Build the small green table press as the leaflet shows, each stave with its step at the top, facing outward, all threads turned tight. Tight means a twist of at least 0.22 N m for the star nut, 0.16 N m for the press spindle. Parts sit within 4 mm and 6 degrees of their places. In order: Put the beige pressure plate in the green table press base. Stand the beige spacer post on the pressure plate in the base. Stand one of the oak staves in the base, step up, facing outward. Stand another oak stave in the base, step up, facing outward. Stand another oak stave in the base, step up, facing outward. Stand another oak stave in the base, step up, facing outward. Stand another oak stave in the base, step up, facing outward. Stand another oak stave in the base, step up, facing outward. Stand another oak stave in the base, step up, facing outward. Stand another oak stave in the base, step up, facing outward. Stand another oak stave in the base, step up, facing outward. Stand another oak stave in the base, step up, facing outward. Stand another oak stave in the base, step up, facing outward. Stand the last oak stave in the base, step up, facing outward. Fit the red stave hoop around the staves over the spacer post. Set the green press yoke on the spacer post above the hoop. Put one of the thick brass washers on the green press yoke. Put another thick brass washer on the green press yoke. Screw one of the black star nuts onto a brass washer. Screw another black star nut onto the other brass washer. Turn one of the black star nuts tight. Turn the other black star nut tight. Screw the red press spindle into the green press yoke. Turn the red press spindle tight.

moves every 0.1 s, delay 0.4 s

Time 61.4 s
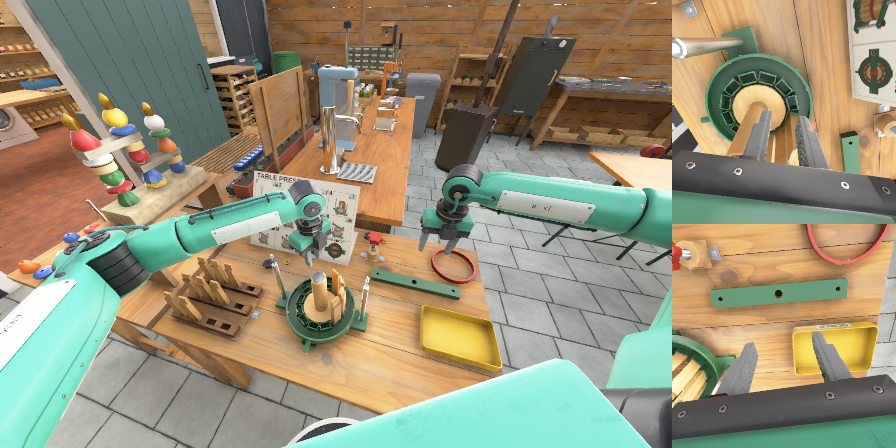C542 R568620356500600500598500482060e642554301 L479630355500600500564500577027e400577310

L447501493500492500500e465498476
L448503487500492501503e465498473
L450505482500491501500e466501470
L452507478500491500500e466501467
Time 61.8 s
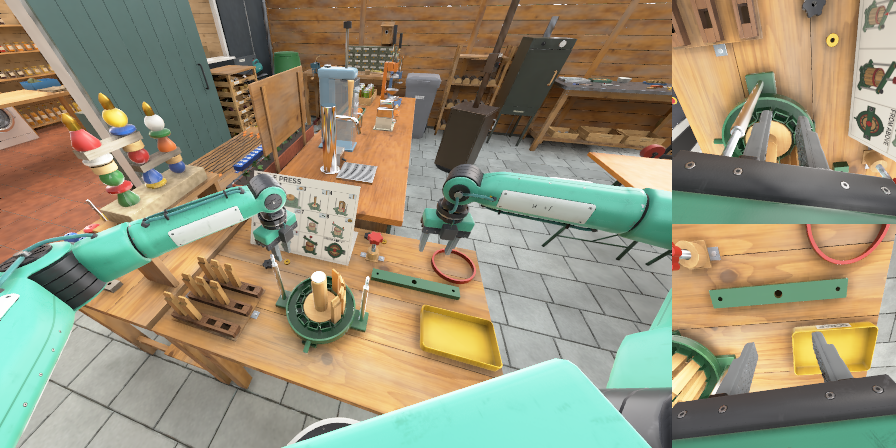C542 R568620356500600500598500482060e642554301 L457629358501600500553500585027e384577302

L452509476500491500500
L454511477500491500500
L456513480500492500500
L463512485500494500500
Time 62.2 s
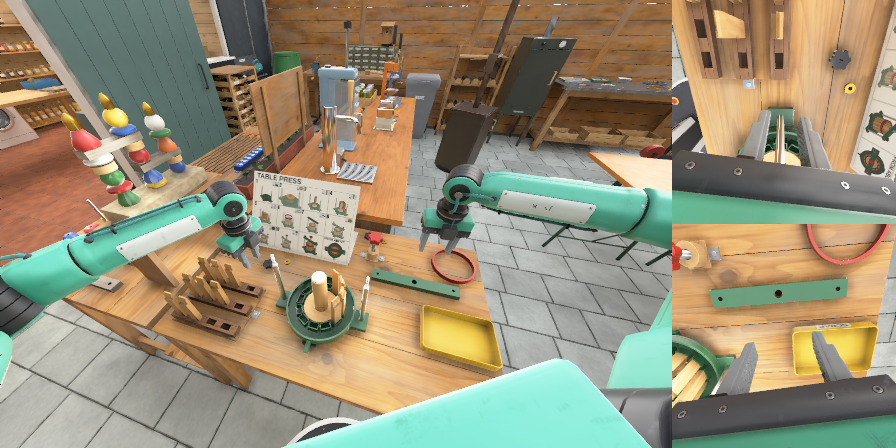C542 R568620356500600500598500482060e643554301 L435630352500600500542500591030e368576290

L474509490
L485505494
hold
hold
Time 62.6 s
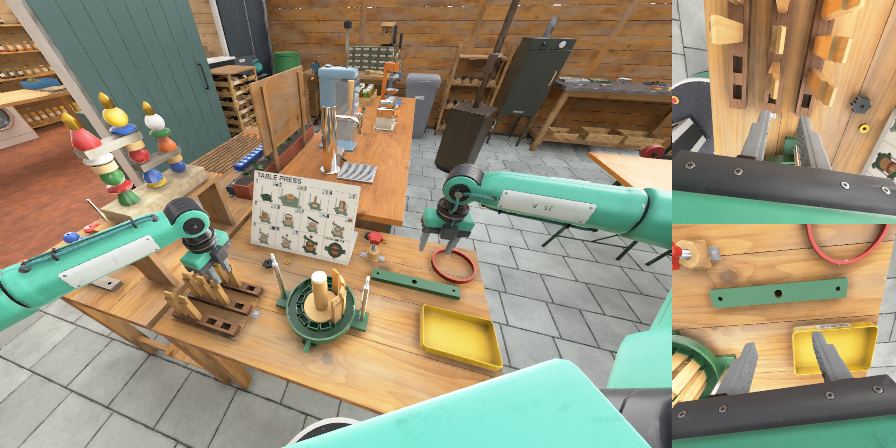C542 R568620356500600500598500482060e643554301 L416635343500600500530500595030e355577274

L500499499
hold
L499506499
L500518500
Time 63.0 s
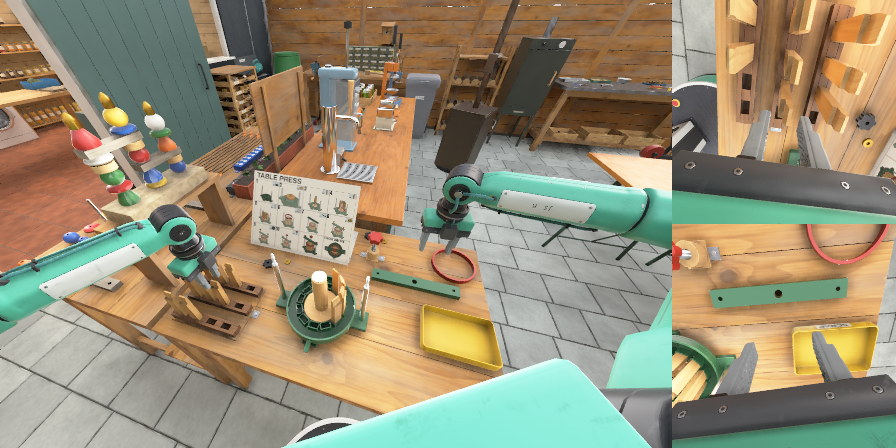C542 R568620356500600500598500482060e643554301 L410638341500600500529500596030e352578268

L500525500500499500500e504508503
L500524499
L500517499
L500508499
L500502499
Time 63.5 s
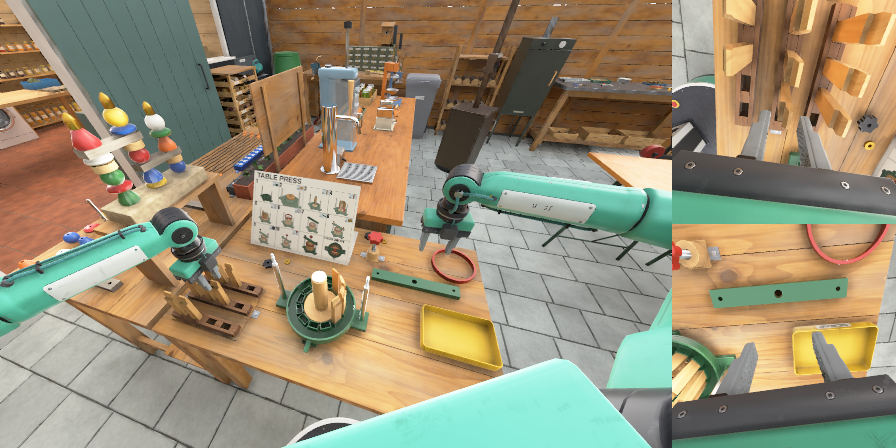C542 R568620356500600500598500482060e643554301 L410641342500600500529500596030e352580269

hold
hold
L500499499500500500476
hold
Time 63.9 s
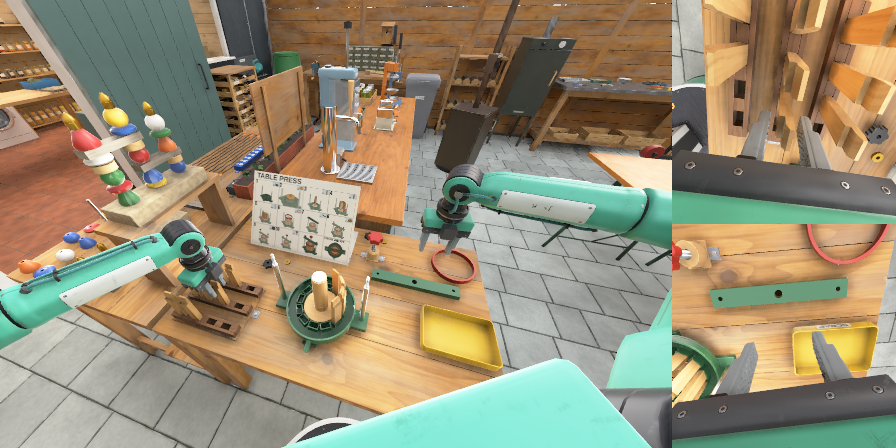C542 R568620356500600500598500482060e643554301 L410649342500600500528500596030e353582269

hold
hold
hold
hold
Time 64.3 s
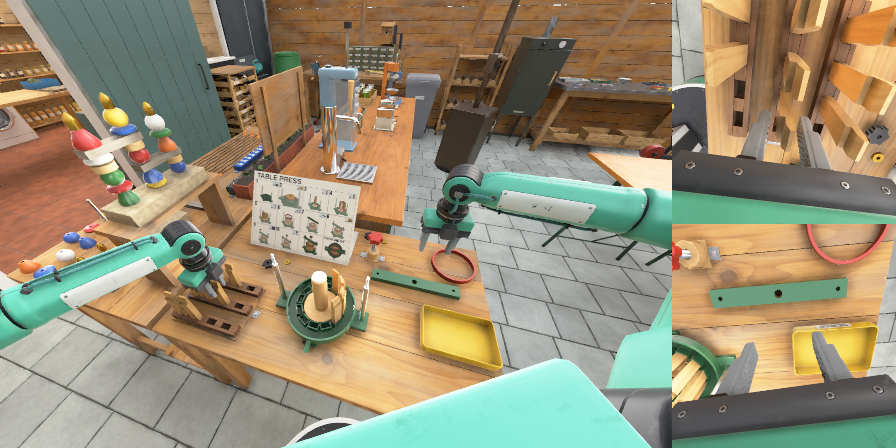C542 R568620356500600500598500482060e643554301 L410649341500600500528500596026e353582269

L499487499
L500475499500502500500
L506473502500509500500
L513477506500518500500
L521482510500527500500
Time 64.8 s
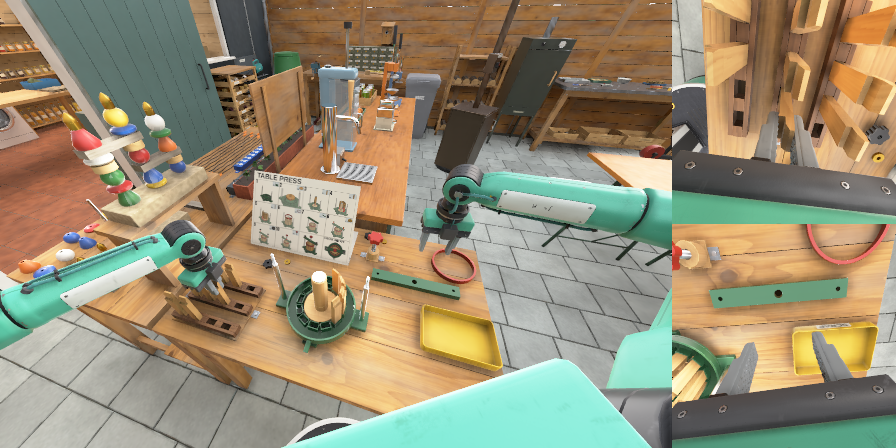C542 R568620356500600500598500482060e643554301 L410649341500600500528500596013e353582269

L526484512500532500500e515491525
L529485513500535500500
L530485513501535500500
L531487511501535500500
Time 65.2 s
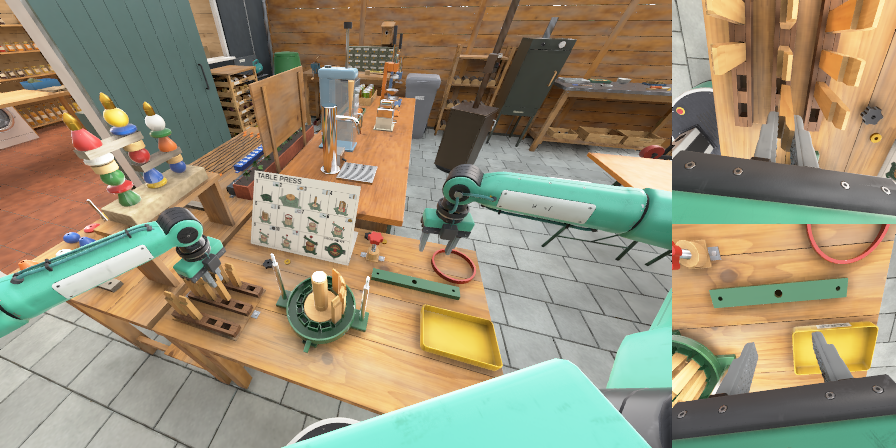C542 R568620356500600500598500482060e643554301 L413639343500600500541500591013e354579271

L530487511501535500500
L531488511500535500500
L532489510500535500500e524492525
L532490508501536501500e523491523
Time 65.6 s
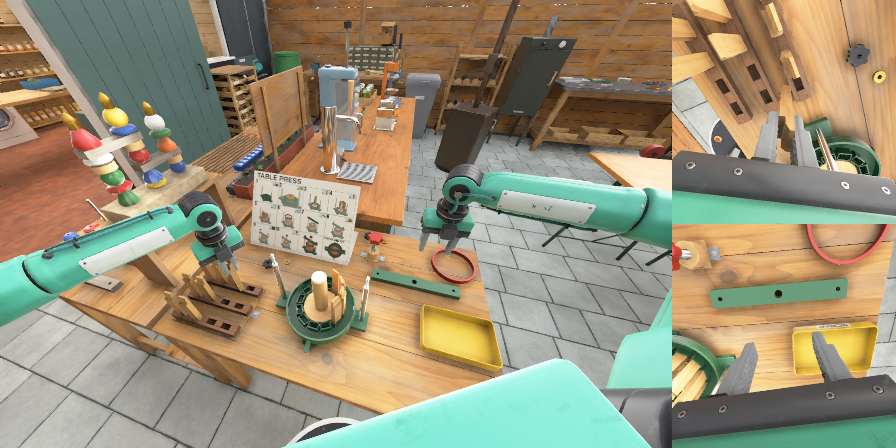C542 R568620356500600500598500482060e643554301 L425633349500600500580500560013e360576281

L533491507501536500500e523493521
L533493505500535500500
L534494503500535500500
L534497501501535500500
